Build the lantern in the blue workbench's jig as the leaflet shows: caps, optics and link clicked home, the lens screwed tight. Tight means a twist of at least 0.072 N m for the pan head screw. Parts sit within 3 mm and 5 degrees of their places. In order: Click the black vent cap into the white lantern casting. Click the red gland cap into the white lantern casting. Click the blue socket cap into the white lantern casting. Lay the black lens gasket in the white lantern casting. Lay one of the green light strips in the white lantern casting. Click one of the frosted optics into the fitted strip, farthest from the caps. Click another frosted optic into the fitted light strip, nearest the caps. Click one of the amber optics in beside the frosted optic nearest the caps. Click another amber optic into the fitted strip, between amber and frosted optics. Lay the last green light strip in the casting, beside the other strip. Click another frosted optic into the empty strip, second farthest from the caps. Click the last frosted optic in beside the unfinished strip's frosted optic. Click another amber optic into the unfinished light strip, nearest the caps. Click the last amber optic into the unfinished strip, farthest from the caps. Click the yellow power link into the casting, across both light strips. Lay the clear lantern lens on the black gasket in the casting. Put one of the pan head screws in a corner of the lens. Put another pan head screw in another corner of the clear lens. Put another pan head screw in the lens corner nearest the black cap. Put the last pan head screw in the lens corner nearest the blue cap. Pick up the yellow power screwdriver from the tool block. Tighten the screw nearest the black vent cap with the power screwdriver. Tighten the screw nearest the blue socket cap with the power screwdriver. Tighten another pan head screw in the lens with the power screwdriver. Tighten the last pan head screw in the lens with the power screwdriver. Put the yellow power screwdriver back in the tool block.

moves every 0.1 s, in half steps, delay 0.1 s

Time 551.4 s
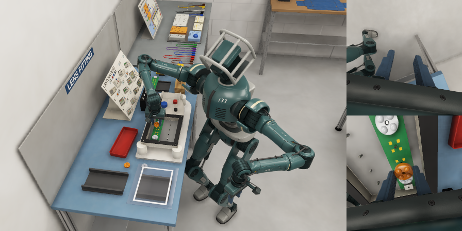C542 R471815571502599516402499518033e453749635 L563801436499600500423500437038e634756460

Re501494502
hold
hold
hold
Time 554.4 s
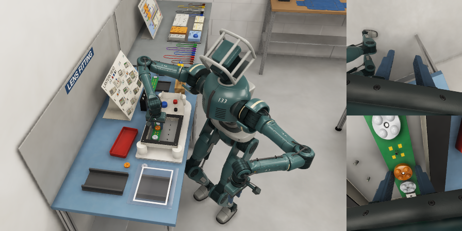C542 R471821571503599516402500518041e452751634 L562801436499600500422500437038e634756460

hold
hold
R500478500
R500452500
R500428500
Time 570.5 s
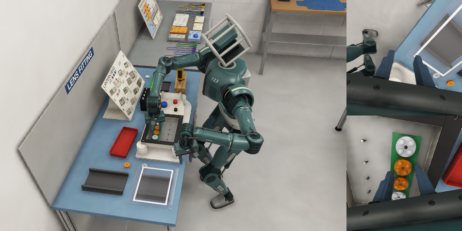C542 R469817563501600501402501479045e483753635 L510801489500600500403500474038e585757482

R493450579500506500500
R491464593500506500500e481462594
R490472600500508500500
R490476602499508498500
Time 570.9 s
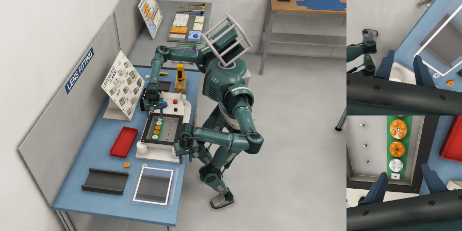C542 R468807581500600500402500483066e479744652 L510801489500600500403500474038e585757482

R490482602501508497500
R490484602502508499500
R491488603502508499500
R489490604502508499500
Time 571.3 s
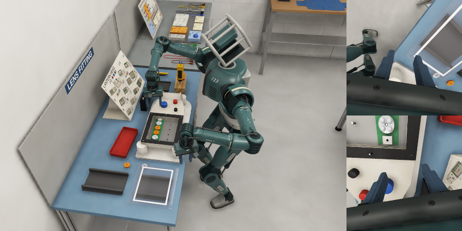C542 R466803604500600500401500489066e478741675 L510801489500600501403500474038e585757482

R489492604502506499500e524494594
R489494604500506500500
R490496602500508500500
R489498604502508499500
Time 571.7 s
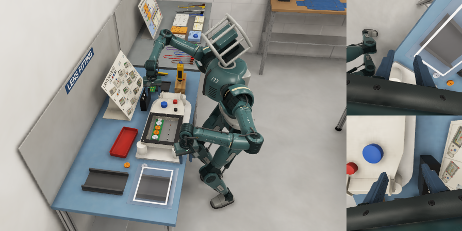C542 R463801627500600499400500494066e483741697 L510801489500600500403500474038e585757482

R489502604502508499500
R491504603502508499500
R491506603502508499500
R491508603502508499500e555520569
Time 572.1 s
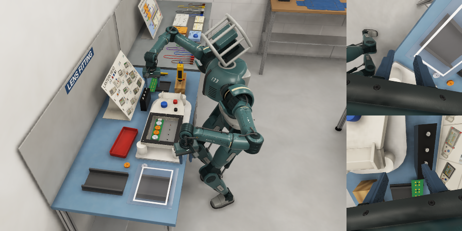C542 R461801650500600500400500500066e492745716 L510801489500600500403500474038e585757482

R489512604500508500500
R491516603500506500500
R490522602502508499500
R491528597502508499500
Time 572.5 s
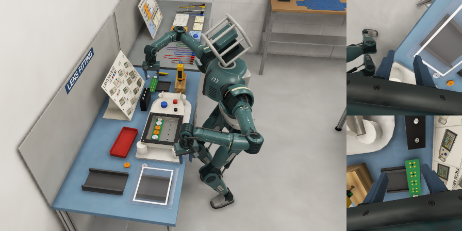C542 R459805673500600499400500506066e505752730 L510801489500600500403500474038e585757482

R492538595503508501500
R492548590503508501500
R493562573500506500500
R494570553500504500500
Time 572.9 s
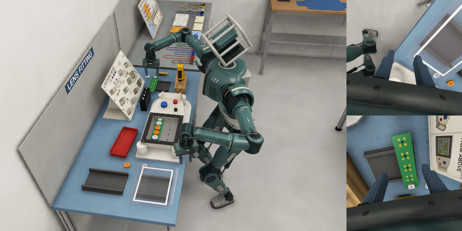C542 R457814693500600500401500512066e516759738 L510801489500600500403500474038e585757482

R496564531
R500548511
R499524503
R500506500
